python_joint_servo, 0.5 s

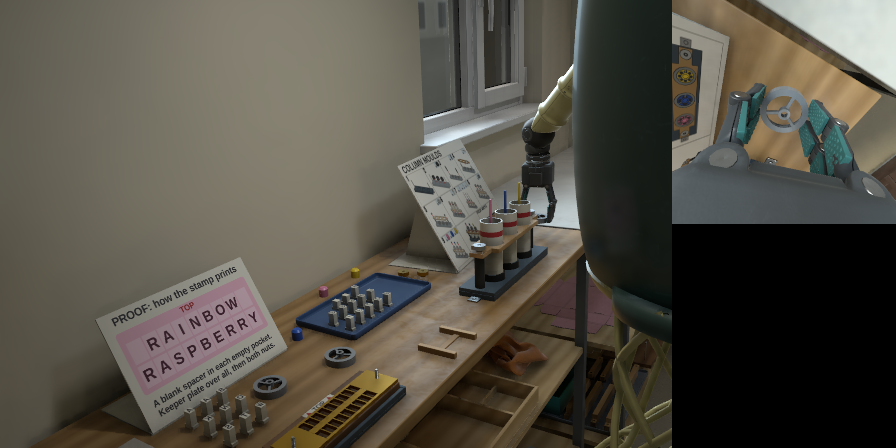R joints 103 47 19 64 137 44 -126, 778 -687 60, 1 0 -100, -90 -44 0, 56. Torso joints 802. Camera -252 756 558, 78 -56 -27, -60 -79 -8
arm.servo_j([1.792, 0.828, 0.339, 1.113, 2.388, 0.769, -2.201])
arm.gripper.move(0.056)
torso.move(0.802)

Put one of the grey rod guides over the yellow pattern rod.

arm.servo_j([2.093, 0.812, 0.170, 1.440, 2.287, 0.732, -2.015])
arm.gripper.move(0.045)
